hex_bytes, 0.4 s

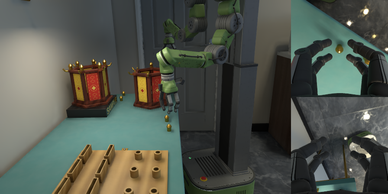R 192 263 1972, 0 100 0, 96 0 -27, 51, tips 18 -33 147, 18 33 147, -18 32 146, -18 -32 146. L 94 399 1013, 3 100 2, 40 0 -92, 32, tips 18 24 147, 18 -24 147, -18 -24 147, -18 24 147. Base. Camera 455, -2 31 95, 100 6 0

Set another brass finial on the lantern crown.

8008008008008008009978008008008008008008008008008008008008058008528008077F6BEA800800800800800800800800800800800800800800800
